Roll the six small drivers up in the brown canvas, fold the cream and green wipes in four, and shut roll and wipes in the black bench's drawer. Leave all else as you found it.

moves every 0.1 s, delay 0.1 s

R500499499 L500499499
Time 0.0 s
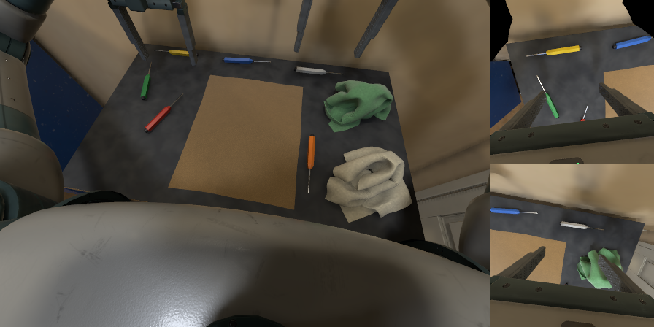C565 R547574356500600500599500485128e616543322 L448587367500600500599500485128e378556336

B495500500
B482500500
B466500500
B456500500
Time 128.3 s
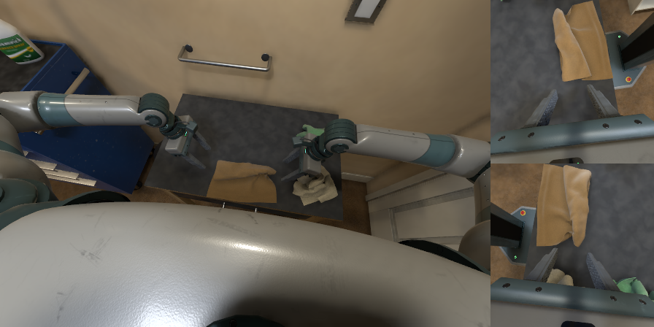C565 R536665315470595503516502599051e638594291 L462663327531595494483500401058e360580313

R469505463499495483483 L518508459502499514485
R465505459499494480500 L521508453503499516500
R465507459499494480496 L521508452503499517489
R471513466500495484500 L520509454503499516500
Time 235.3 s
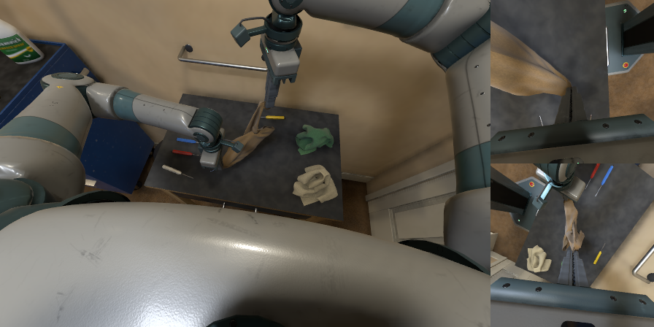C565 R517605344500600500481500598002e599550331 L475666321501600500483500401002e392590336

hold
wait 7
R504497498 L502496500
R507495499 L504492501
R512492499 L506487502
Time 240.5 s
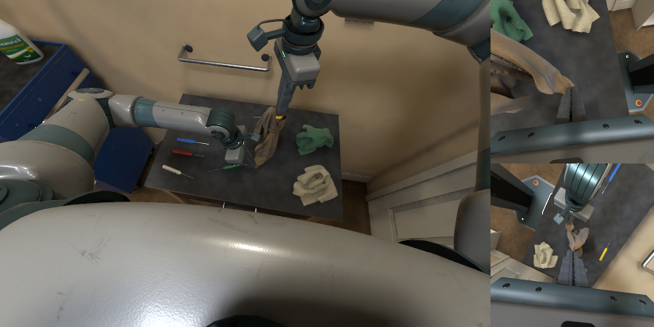C565 R523602336500600500481500598002e607544327 L508670325539592494483501401002e397601332

R499527497
R500508498
R500482499
R500490499 L500499499
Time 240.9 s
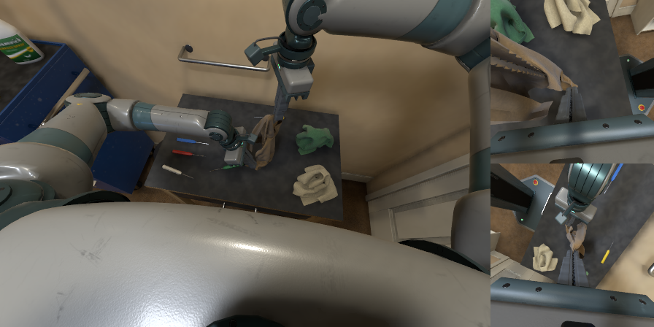C565 R523608335500600500481500598002e607548327 L508671325541591494483501401002e396602332

R500513498
R500507498
R500485499
R500491499
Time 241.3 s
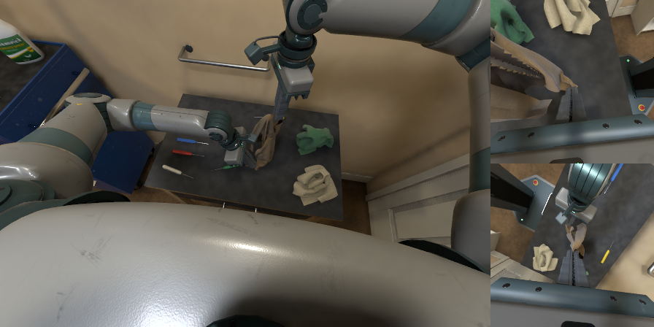C565 R523608335500600500481500598002e607548328 L508671325541591494483501401002e396602332

R500513498
R500506498
R501481500
R500471500
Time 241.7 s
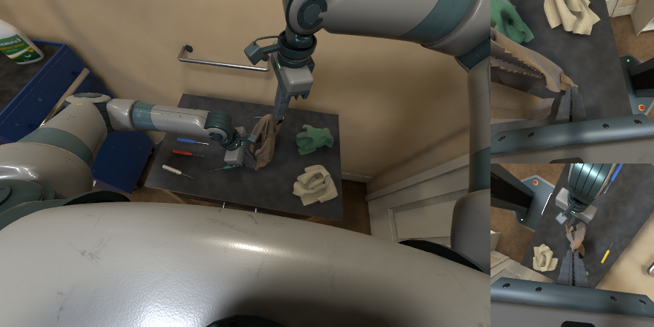C565 R523607335500600500481500598002e607547328 L508671325541591494483501401002e396602332

R500480498
hold
R501497499
R502498502 L501496500
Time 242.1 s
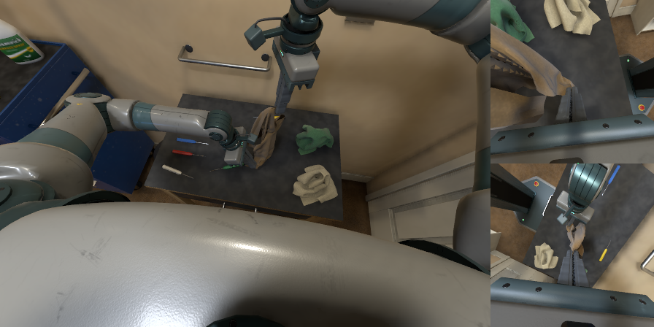C565 R523600335500600500481500598002e606544328 L508671325541591494483501401002e396602332

R504497504 L501491500
R507496507 L501485501
R509495510 L500482501
R510495511e507497496 L500480502
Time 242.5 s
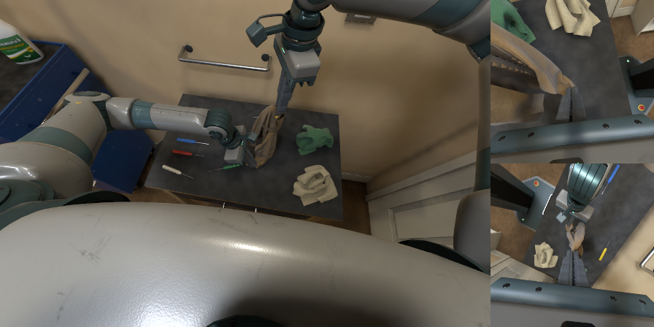C565 R524600337500600500480500598002e608544327 L509668325541591494483501401002e396600333

R510494512e507496496 L501479503
R510494512e507496496 L502478503
R510494512 L502478504
R509494512 L503479506
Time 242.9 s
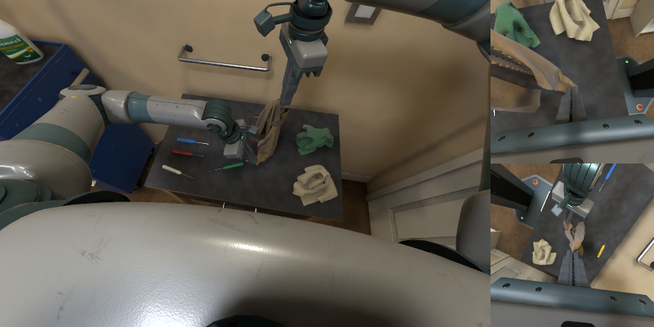C565 R527598342500600500481500598002e610542325 L509661327541591494483501401002e396596335

R509494513 L505481508
R510494513 L507484511
R510494512 L508486513
R510494512 L509488514
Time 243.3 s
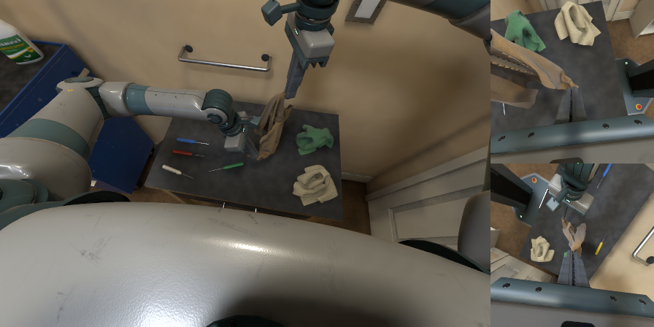C565 R530596346500600500481500598002e612541324 L510655330541591494483501401002e398593338

R510494512 L510489515
R510494512 L510490516
R509494512 L510491515e510490509
R508495510 L508492513
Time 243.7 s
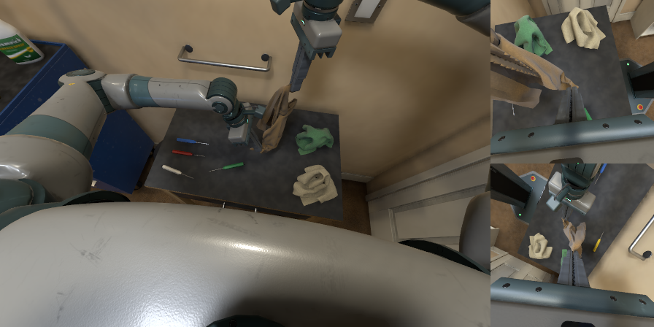C565 R533595350500600500481500598002e613541324 L513652335541591494483501401002e400591340

R506496507 L506493510
hold
R501498501 L502497502
hold
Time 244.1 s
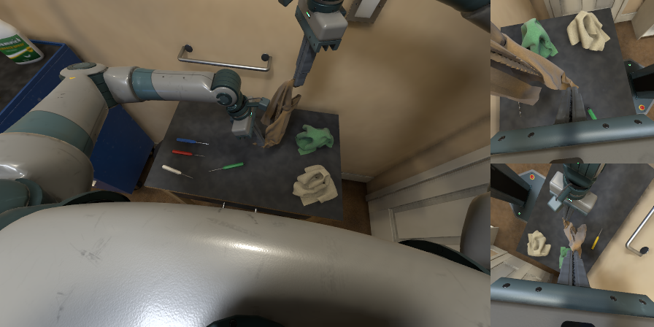C565 R535594353500600500480500598002e614541323 L515650339541591494483501401002e403588342

hold
hold
hold
hold
